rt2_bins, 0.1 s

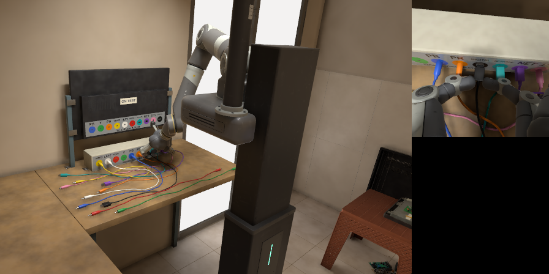R 644 -45 46, 67 2 -75, 5 -100 1, 11, tips 0 -21 160, 30 126 156, 0 14 161, -30 125 156. Base. Camera -623 775 675, 69 -65 -33, -66 -74 8

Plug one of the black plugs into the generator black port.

0 128 128 128 128 128 128 255 128 128 128 128 128 128 128 128 128 128 128 128 128 128 128
